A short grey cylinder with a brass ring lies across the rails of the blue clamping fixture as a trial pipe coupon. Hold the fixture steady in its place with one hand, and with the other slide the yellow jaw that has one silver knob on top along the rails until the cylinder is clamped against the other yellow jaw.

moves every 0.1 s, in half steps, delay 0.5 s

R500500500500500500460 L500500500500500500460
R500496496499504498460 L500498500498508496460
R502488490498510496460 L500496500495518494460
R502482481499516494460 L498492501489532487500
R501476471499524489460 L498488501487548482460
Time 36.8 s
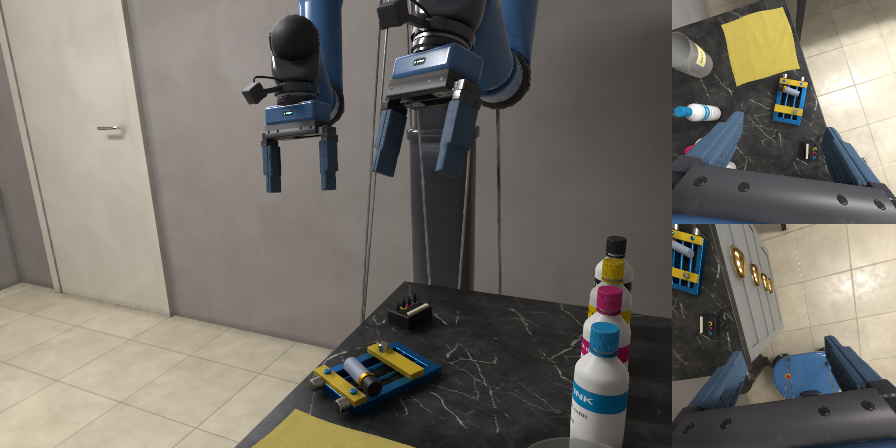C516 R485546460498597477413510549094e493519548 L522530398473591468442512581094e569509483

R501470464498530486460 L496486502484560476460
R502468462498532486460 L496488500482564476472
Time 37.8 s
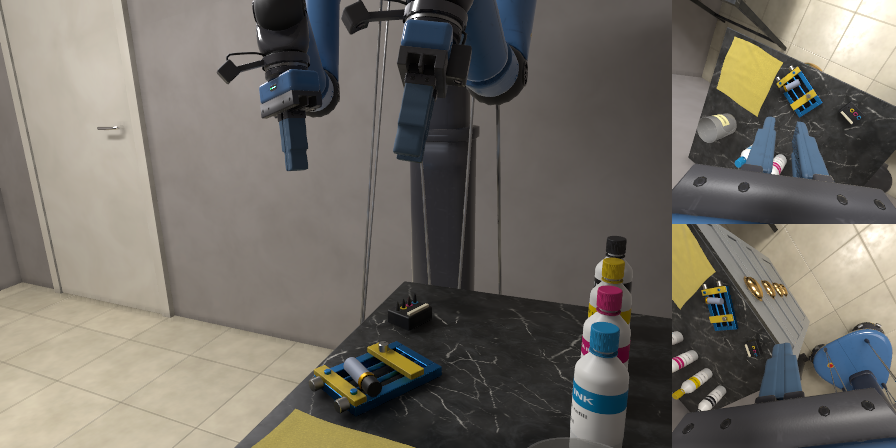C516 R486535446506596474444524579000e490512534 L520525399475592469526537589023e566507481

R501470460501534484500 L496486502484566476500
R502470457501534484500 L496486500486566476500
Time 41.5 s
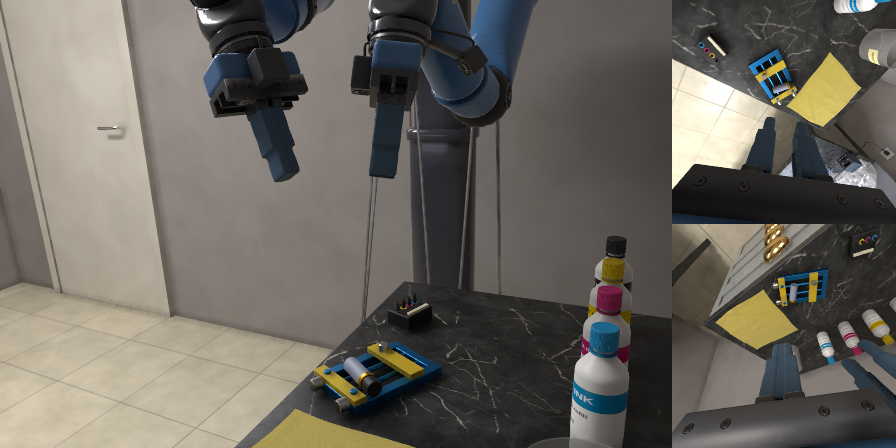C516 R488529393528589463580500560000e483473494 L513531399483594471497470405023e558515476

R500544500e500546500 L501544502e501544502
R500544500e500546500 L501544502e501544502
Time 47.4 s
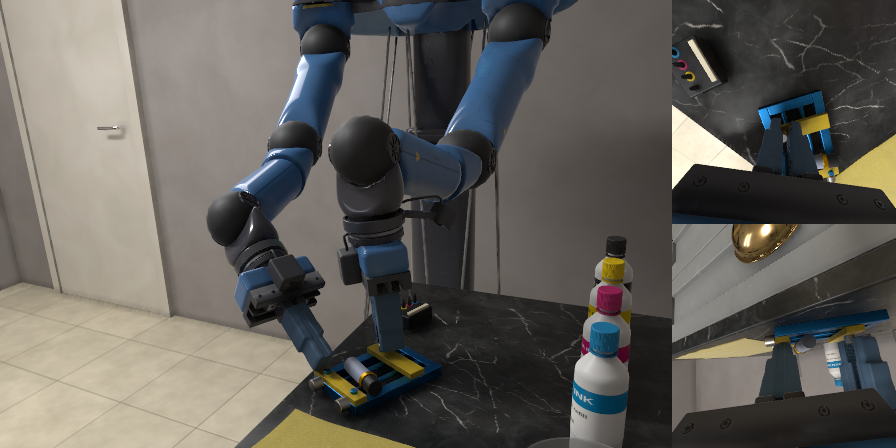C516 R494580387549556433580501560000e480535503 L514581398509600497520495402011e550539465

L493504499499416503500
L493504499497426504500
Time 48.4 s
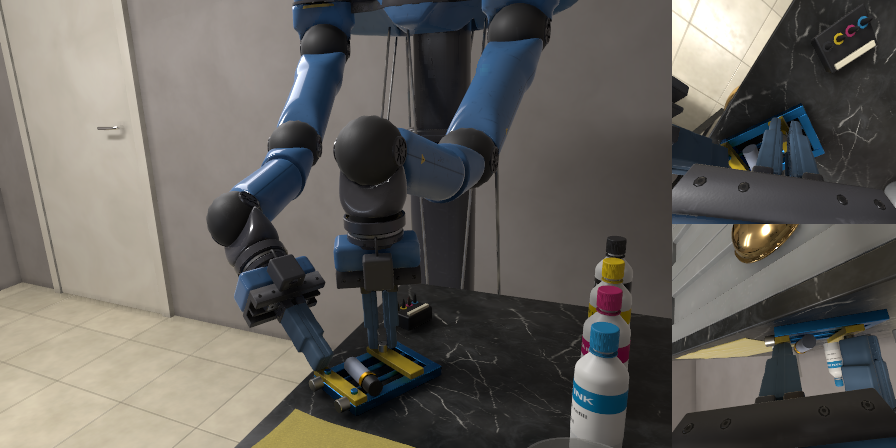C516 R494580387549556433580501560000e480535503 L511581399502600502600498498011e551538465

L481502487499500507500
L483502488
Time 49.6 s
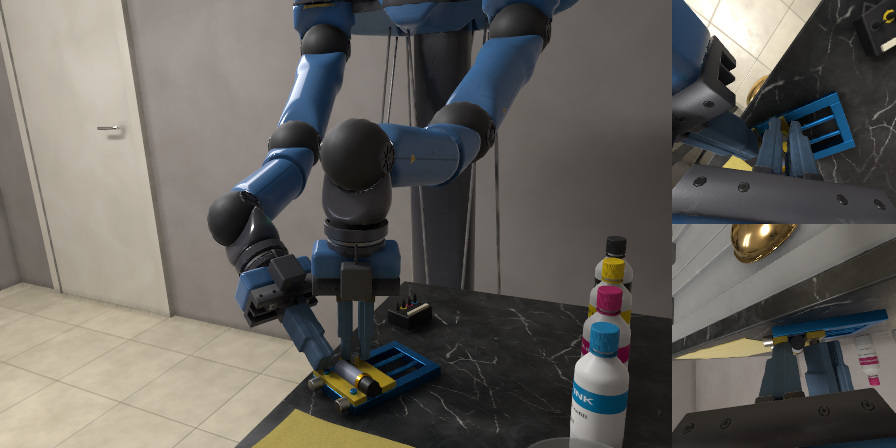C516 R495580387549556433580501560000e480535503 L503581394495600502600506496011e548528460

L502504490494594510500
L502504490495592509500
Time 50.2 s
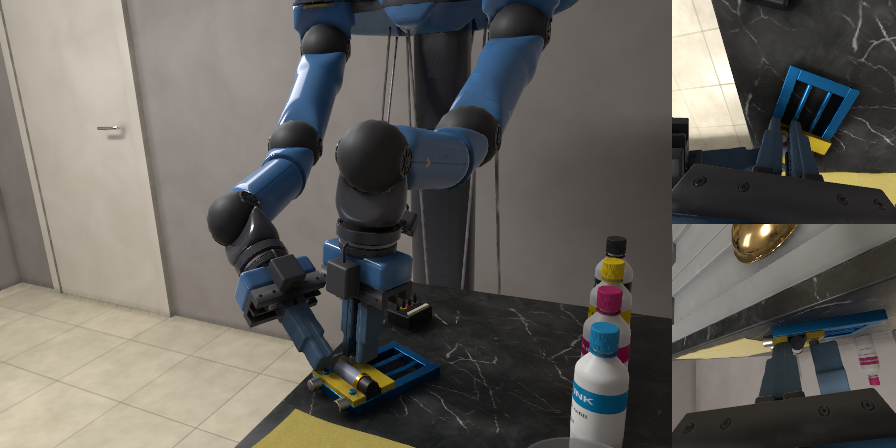C516 R494580387549556433580501560000e480535503 L505581393489599504562510422011e550529459

L500502496501524502500
hold
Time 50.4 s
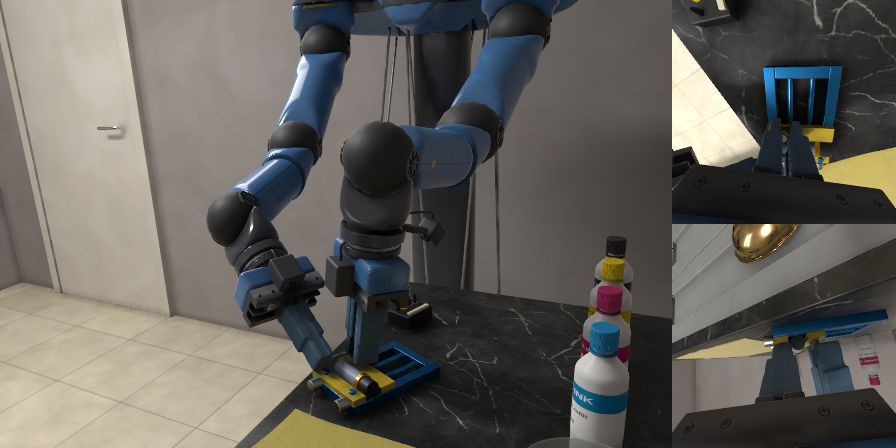C516 R494580387549556433580501560000e480535503 L505581392488599506531510405011e550528458

hold
hold
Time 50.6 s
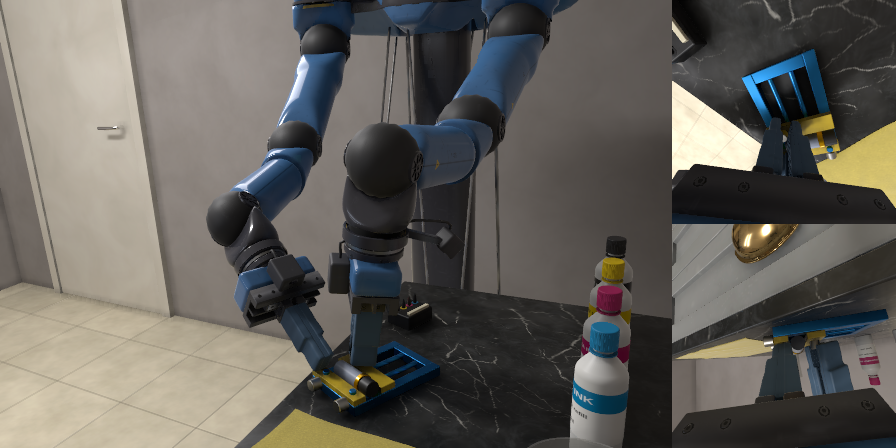C516 R494580387549556433580501560000e480535503 L505581391487599508500508400011e551525457

hold
hold
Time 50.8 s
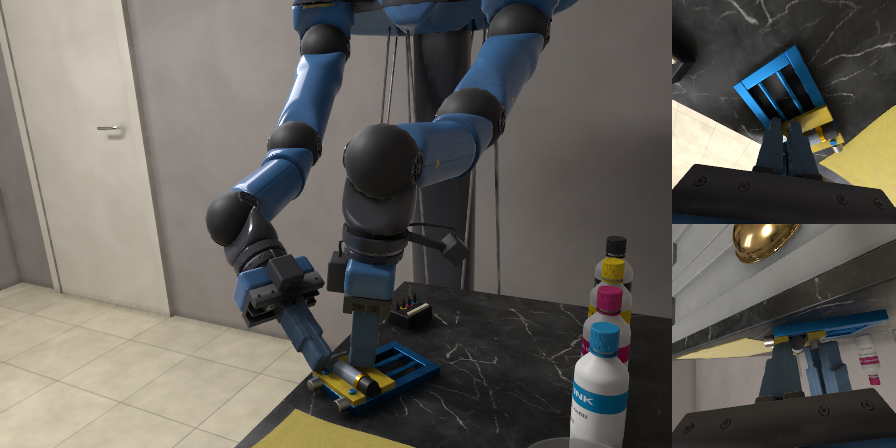C516 R494580387549556433580501560000e480535503 L505581391488599509486507401011e550522456

L502502499
hold
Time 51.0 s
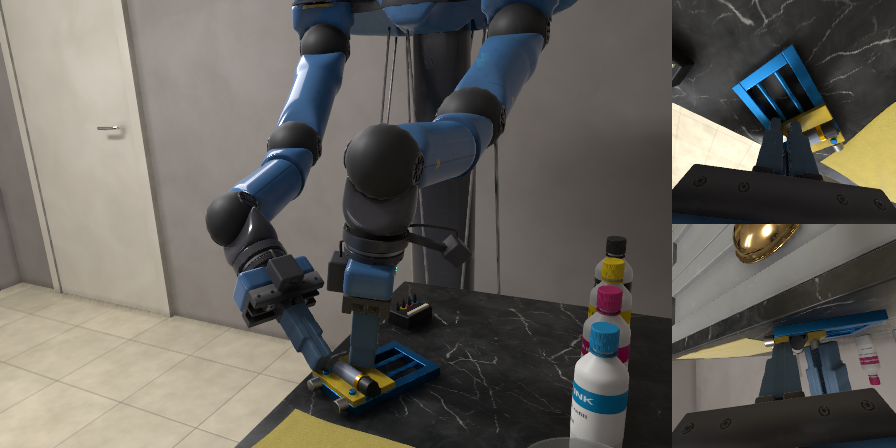C516 R494580387549556433580501560000e480535503 L505581391487599509484507401011e550522455

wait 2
L502502499502500499510
L502502499502500499504
L504498498
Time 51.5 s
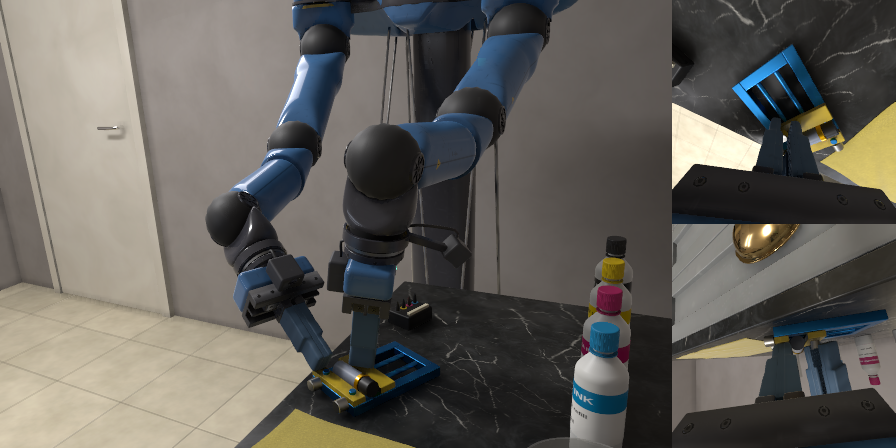C516 R494580387549556433580501560000e480535503 L505582391487599509485507401011e551523456

L506492499
R504518503 L505484497
R502500504 L503478496
R502482504508500503500 L498474496
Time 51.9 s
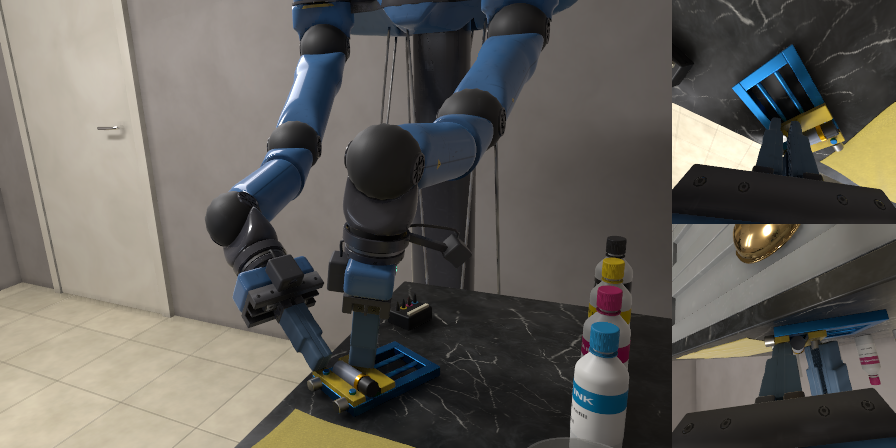C516 R494580387549556433580501560000e480535503 L505582391487599509485507401011e551523456

R498464501509500505500 L499470498
R496452506511500510500 L501466502492500502500
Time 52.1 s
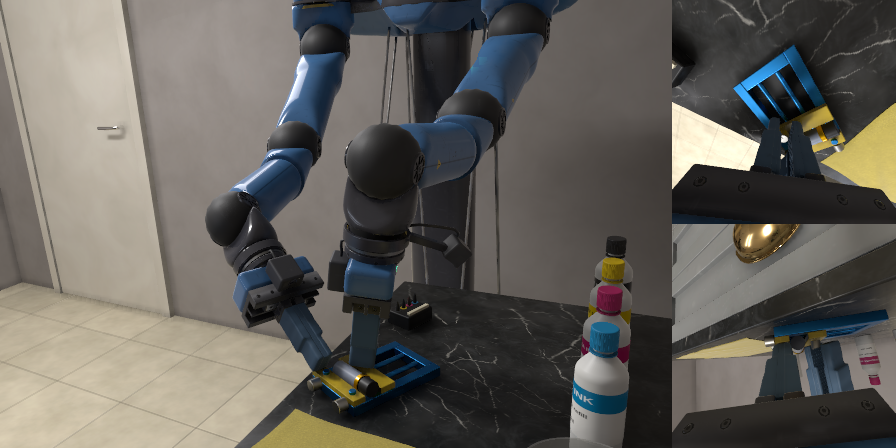C516 R494580387549556433580501560000e480535503 L506581391487599509485507401015e551523456

R495450513518498514500 L502464504479498503500
R493448517524500517500 L501462506473498504500
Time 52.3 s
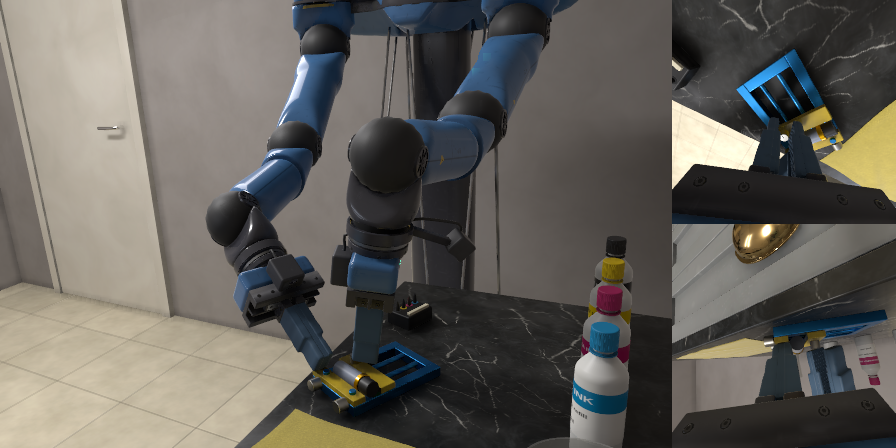C516 R494580387549556433580501560000e480535503 L506580391487599510485508401015e551524456

R482448527528500522500 L503458505467498505500
R471452541532500525500 L503452507461498506500
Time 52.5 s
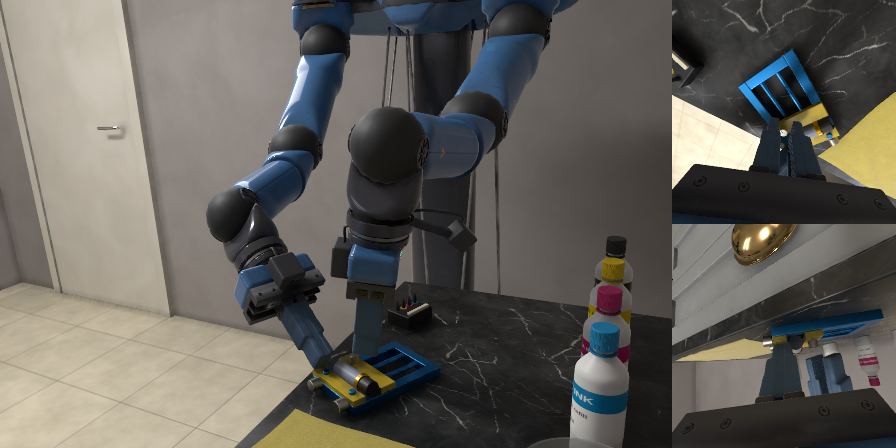C516 R494579387549558435580500560000e481536504 L506577391487599510485508402015e551523456

R465462543530500521500 L505456511463498506500
R470476539524500517500 L506466513471498505500
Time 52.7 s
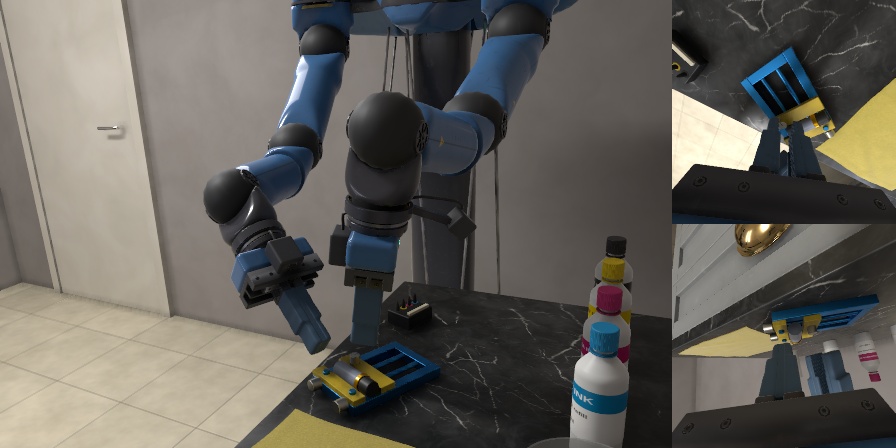C516 R494573388547562437580500560000e481535503 L506573390487599507485505401015e551525456

R482490527516500510500 L504482509484498503500
R495496509 L501494502494498501500
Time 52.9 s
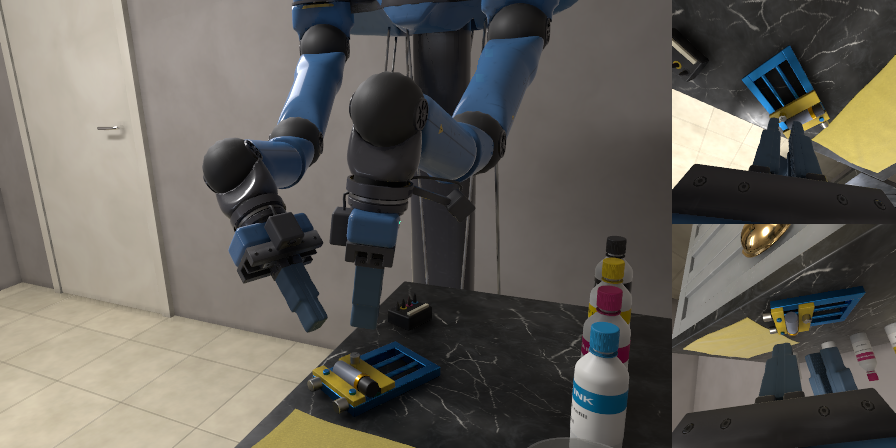C516 R493567390542571443580500560000e482532501 L506568391485599497485495401015e552533460

hold
L500502500
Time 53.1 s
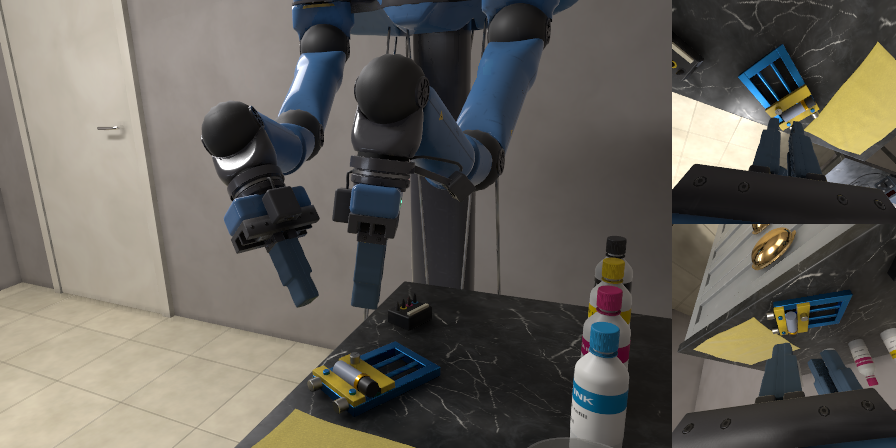C516 R490562394535580452580500560000e482529500 L507563392483597482487480403015e553540465

hold
hold
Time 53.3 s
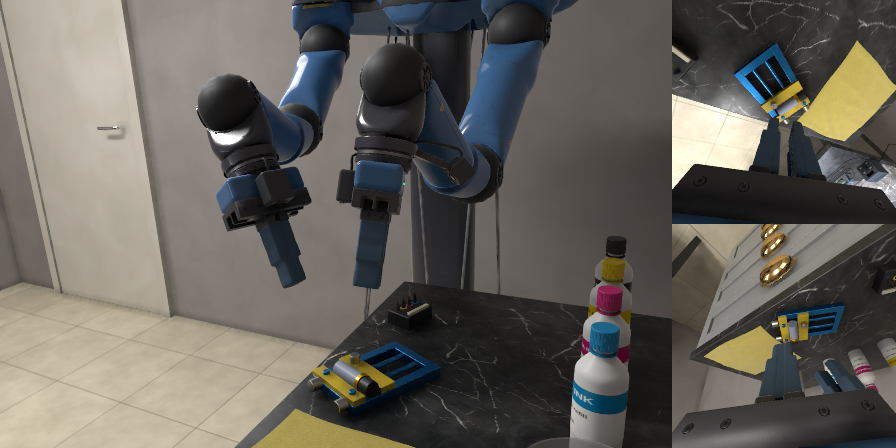C516 R487560397531585458580500560000e482526499 L507560393481594473488470405015e554546469

hold
hold
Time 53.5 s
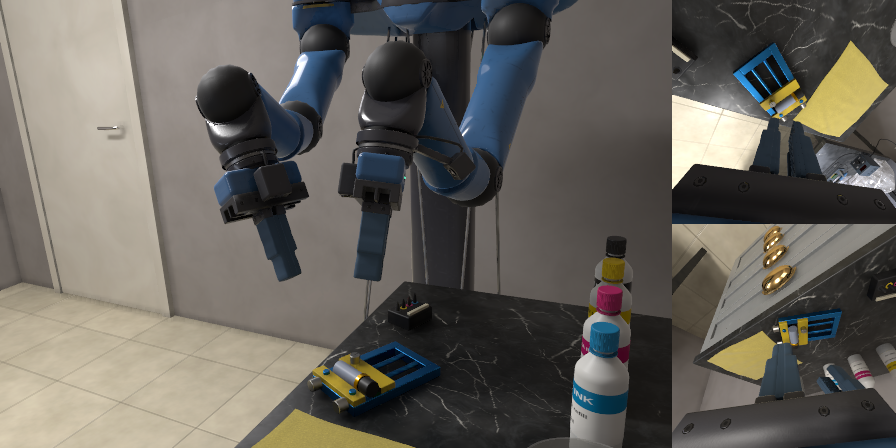C516 R485559399528588462580500560000e482525498 L508558393481593468489465407015e554547470

hold
hold
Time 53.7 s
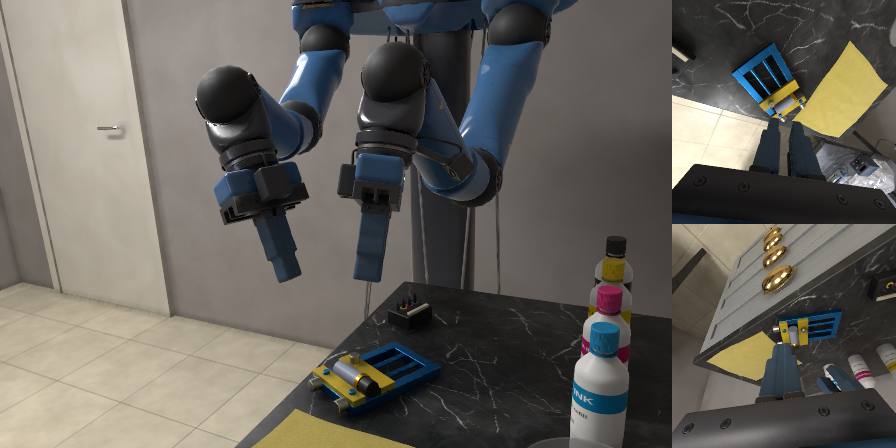C516 R485559399528588462580499560000e482525498 L508558393481593468489465407015e554547470

hold
hold
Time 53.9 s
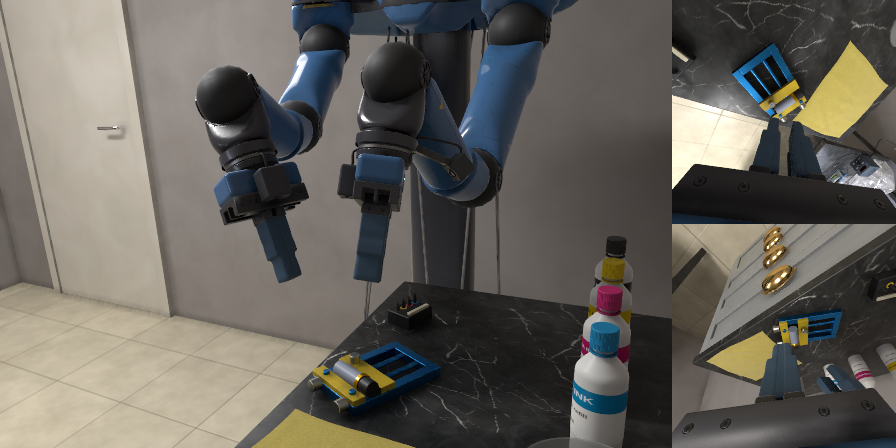C516 R485559399528588462580500560000e482525498 L508558393481593468489465407015e554547470

hold
hold
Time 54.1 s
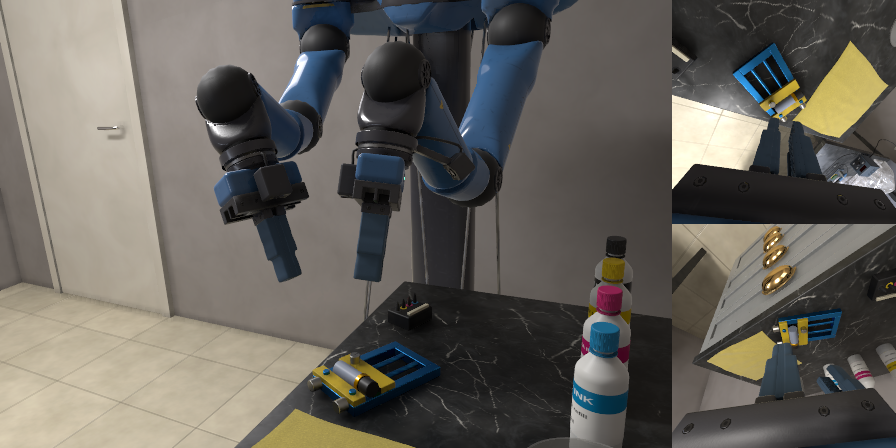C516 R485559399528588462580500560000e482525498 L508558393481593468489465407015e554547470

hold
hold
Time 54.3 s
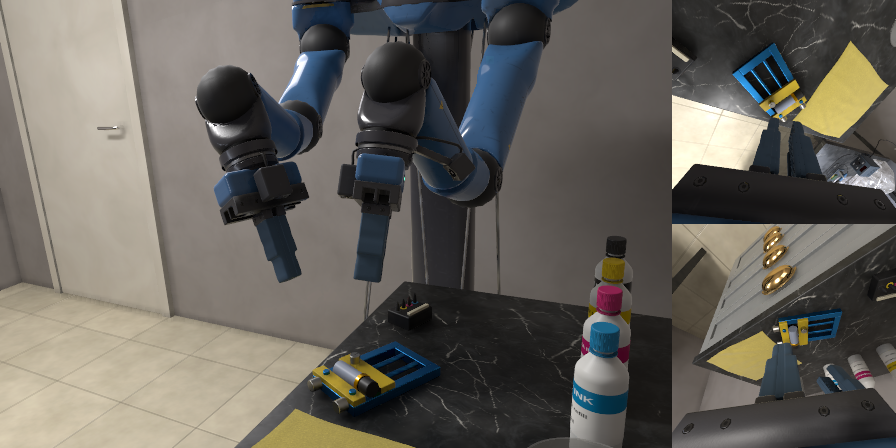C516 R485559399528588462580499560000e482525498 L508558393481593468489466407015e554547470

hold
hold
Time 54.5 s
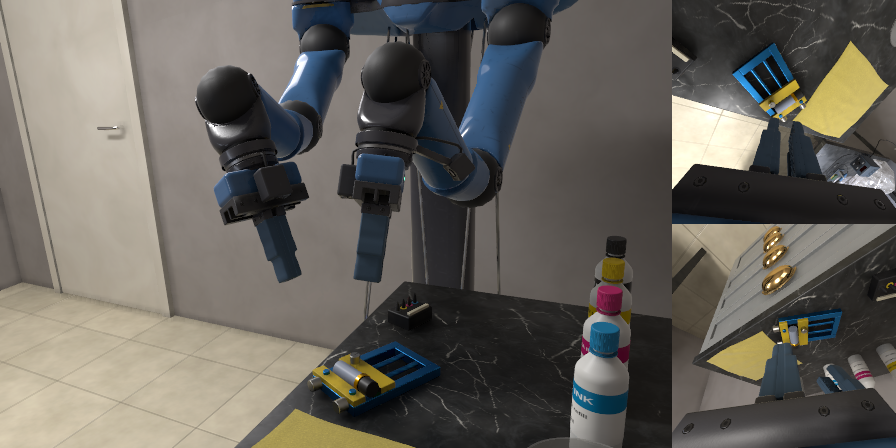C516 R485559399529588462580499560000e482525498 L508558393481593468489466407015e554547470

hold
hold
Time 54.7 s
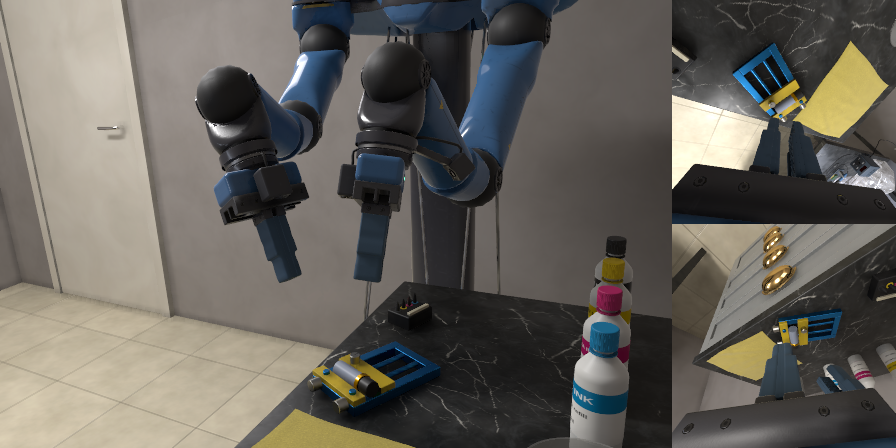C516 R485559399529588462580500560000e482525498 L508558393481593468489466407015e554547470

done
